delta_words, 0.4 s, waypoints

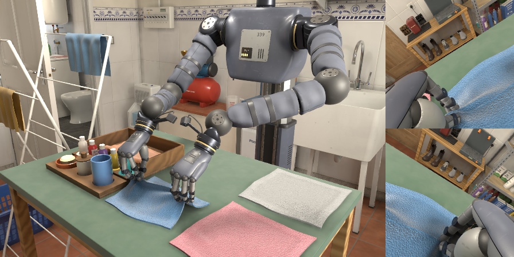R -168 450 893, 9 99 -12, -65 -3 -76, 0, tips 16 34 123, 21 47 125, 4 50 123, -12 47 121, -28 49 109. L -36 450 782, -13 99 6, 65 4 76, 3, tips 16 -33 124, 21 -50 126, 9 -52 126, -13 -47 122, -28 -49 110. Base. Camera 507, 0 32 95, 100 1 0

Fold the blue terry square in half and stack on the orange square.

R up 5 tipleft 1t504532484i498481490m501495497r500500500l500500500 L up 5 away 1 tipaway 0 close 2t504462481i497524488m496514493r500499500l500499500 B500500500
